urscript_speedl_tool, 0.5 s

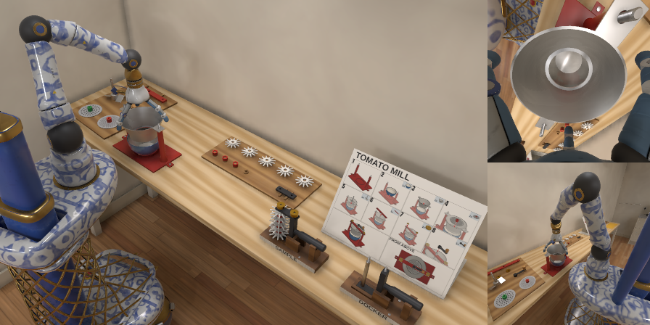R -402 1031 1542, 1 100 -1, 67 0 74, 142, tips 0 -103 132, 88 51 134, -89 51 133. Base. Camera 1987, 0 63 78, 100 0 0

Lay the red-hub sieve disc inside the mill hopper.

speedl(in_tool([0.025, 0.002, -0.087, 0.00, 0.00, 0.00]), a=5)
rq_move(0)
set_thumb([0.000, 0.030, 0.021])
set_index([-0.024, -0.014, 0.019])
set_middle([0.023, -0.013, 0.019])
set_base([0.000, 0.000, 0.000])
